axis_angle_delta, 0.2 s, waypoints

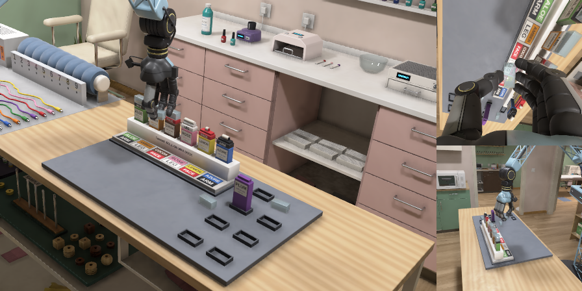R 709 276 1054, 3 3 -100, 73 68 4, 19, tips 0 -22 175, 30 20 178, 0 21 178, -30 20 177. Camera 172 -1129 1692, 43 79 -44, 89 -44 8

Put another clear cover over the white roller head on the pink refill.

position: 7.2 -0.3 1.9; rotation: 0.00 -0.04 -1.00 17.3; gripper: 0.5; thumb: 0.0 1.0 -0.3; index: 0.0 -0.5 -0.2; middle: 0.0 -0.6 -0.2; ring: 0.0 -0.5 -0.1
